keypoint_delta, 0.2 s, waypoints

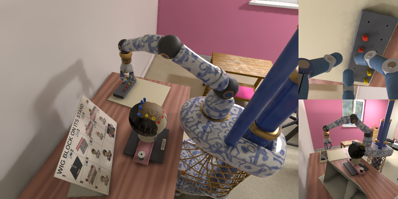R -121 688 857, 2 100 6, -75 -2 66, 22, tips 0 -19 146, 16 9 146, -16 10 146. Base. Camera 823, 2 71 70, 100 -2 0

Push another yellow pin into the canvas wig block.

R495535540497500488495500498t500500500i500500500m500500500 B500500500
